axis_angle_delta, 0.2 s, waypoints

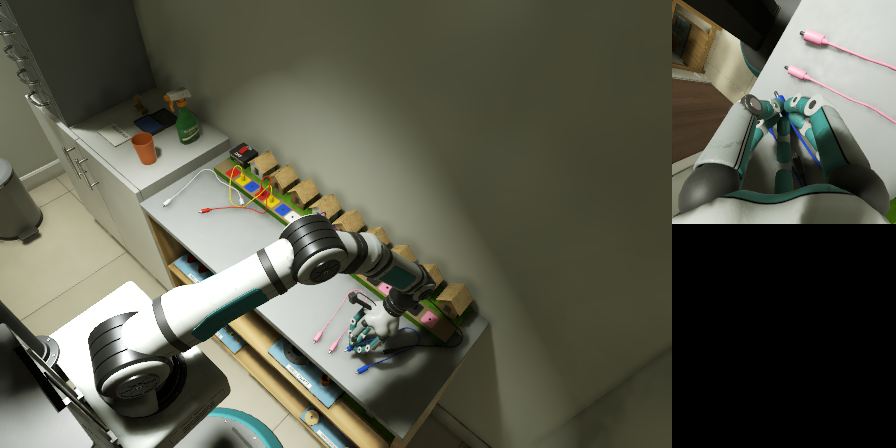R 506 -177 56, -53 22 -82, 75 -32 -58, 12, tips 0 -13 147, 13 -4 146, 9 11 147, -9 11 147, -13 -4 147. Base. Camera 16 -450 1203, 51 39 -77, 66 -75 6

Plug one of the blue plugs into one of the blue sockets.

position: 4.1 -1.7 11.0; rotation: -0.38 -0.93 0.00 9.2; gripper: 0.0; thumb: 0.0 0.0 0.0; index: 0.0 0.0 0.0; middle: -0.6 -0.1 -0.3; ring: 0.6 -0.1 -0.3; little: 0.1 0.0 0.0
base: 0.0 0.1 0.0
